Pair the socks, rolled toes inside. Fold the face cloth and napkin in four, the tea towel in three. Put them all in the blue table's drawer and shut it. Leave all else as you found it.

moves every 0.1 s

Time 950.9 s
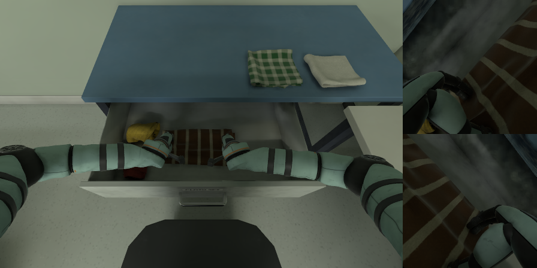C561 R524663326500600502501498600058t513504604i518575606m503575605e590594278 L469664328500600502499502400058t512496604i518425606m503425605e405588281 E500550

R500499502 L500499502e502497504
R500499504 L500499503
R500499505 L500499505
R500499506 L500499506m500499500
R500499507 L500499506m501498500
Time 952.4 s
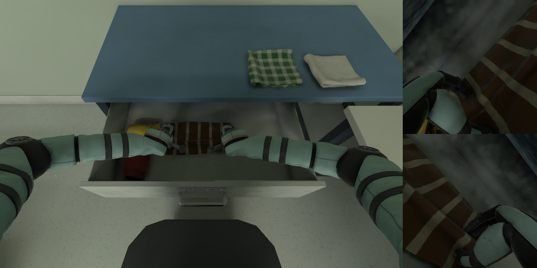C561 R524663337500600502501498600027t514524603i518561605m503566604e586591283 L469664338500600502499502400058t512496604i518425606m503425605e409586285 E500550

R500498506t499489502i500505501m500501501 L500498505
R500498505t499480502i500512501m500509501 L500499505
R501498504t499475501i500514501m500512501 L500499504
R501499502t500479499 L500498502m500500501
R500499501t500485498m500504500 L500499501
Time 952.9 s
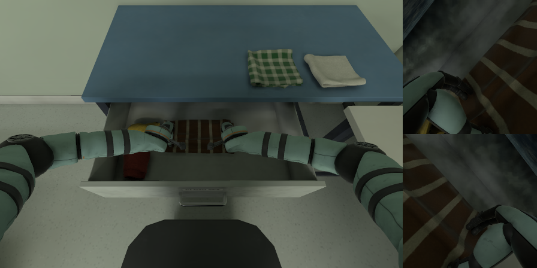C561 R524663340500600502501498600059t512501604i518573606m503573606e586591284 L469664340500600502499502400058t512496604i518425606m503425605e410585286 E500550

hold
Lm501500500
Rt500507501 L500499499
Rt500509502
R500499501t500509502 L500499500
